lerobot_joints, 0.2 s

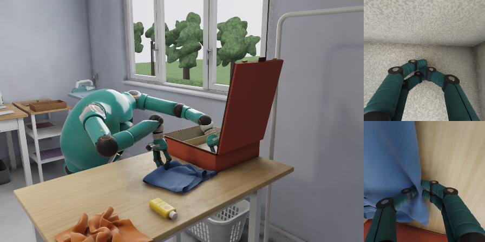R joints 79 69 -43 126 -106 101 95, 454 -219 27, 15 -7 -99, -90 40 -17, 3, tips 0 -20 144, 12 0 145, -12 0 145. L joints 105 29 -64 61 -117 60 -67, 723 -42 20, 47 -30 -83, -54 -84 -1, 0, tips 0 -2 141, 12 -3 144, -12 10 136. Torso joints 358. Base. Camera 951 -1545 624, -28 93 -25, 96 28 -1
{"right_j1.pos": 79.1, "right_j2.pos": 68.8, "right_j3.pos": -43.3, "right_j4.pos": 126.4, "right_j5.pos": -105.9, "right_j6.pos": 101.3, "right_j7.pos": 94.7, "right_grip.pos": 2, "right_thumb_x.pos": 0.0, "right_thumb_y.pos": -20.5, "right_thumb_z.pos": 144.0, "right_index_x.pos": 11.5, "right_index_y.pos": -0.2, "right_index_z.pos": 144.9, "right_middle_x.pos": -11.5, "right_middle_y.pos": -0.5, "right_middle_z.pos": 145.0, "left_j1.pos": 104.5, "left_j2.pos": 29.0, "left_j3.pos": -63.8, "left_j4.pos": 60.5, "left_j5.pos": -116.7, "left_j6.pos": 59.8, "left_j7.pos": -67.3, "left_grip.pos": 0, "left_thumb_x.pos": 0.0, "left_thumb_y.pos": -2.3, "left_thumb_z.pos": 141.0, "left_index_x.pos": 11.5, "left_index_y.pos": -2.5, "left_index_z.pos": 144.0, "left_middle_x.pos": -11.5, "left_middle_y.pos": 10.2, "left_middle_z.pos": 136.3, "t1.pos": 357.6, "forward.pos": 0.0, "left.pos": 0.0, "turn_left.pos": 0.0}

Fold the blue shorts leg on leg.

{"right_j1.pos": 79.0, "right_j2.pos": 69.0, "right_j3.pos": -43.1, "right_j4.pos": 126.7, "right_j5.pos": -105.6, "right_j6.pos": 101.4, "right_j7.pos": 94.9, "right_grip.pos": 0, "right_thumb_x.pos": 0.0, "right_thumb_y.pos": 4.9, "right_thumb_z.pos": 132.3, "right_index_x.pos": 11.5, "right_index_y.pos": -17.4, "right_index_z.pos": 135.0, "right_middle_x.pos": -11.5, "right_middle_y.pos": -18.3, "right_middle_z.pos": 134.9, "left_j1.pos": 103.2, "left_j2.pos": 27.8, "left_j3.pos": -65.0, "left_j4.pos": 59.0, "left_j5.pos": -117.3, "left_j6.pos": 59.1, "left_j7.pos": -67.6, "left_grip.pos": 0, "left_thumb_x.pos": 0.0, "left_thumb_y.pos": -19.9, "left_thumb_z.pos": 129.4, "left_index_x.pos": 11.5, "left_index_y.pos": 12.4, "left_index_z.pos": 135.6, "left_middle_x.pos": -11.5, "left_middle_y.pos": 14.5, "left_middle_z.pos": 136.5, "t1.pos": 356.6, "forward.pos": 0.0, "left.pos": 0.0, "turn_left.pos": 0.0}
